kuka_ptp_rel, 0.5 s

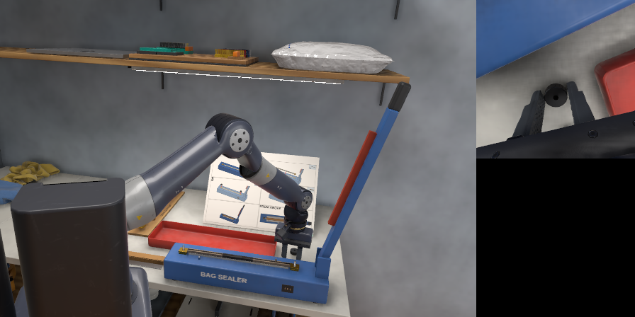R joints 74 68 58 0 55 -38, 221 -558 18, -1 0 -100, 58 81 0, 32. Torso joints 542. Base. Camera -655 -75 685, 90 -30 -32, -30 -95 5

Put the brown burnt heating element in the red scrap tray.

PTP_REL {A1 0.00, A2 -0.91, A3 0.26, A4 0.00, A5 0.65, A6 0.00}
GRIP(44.2)
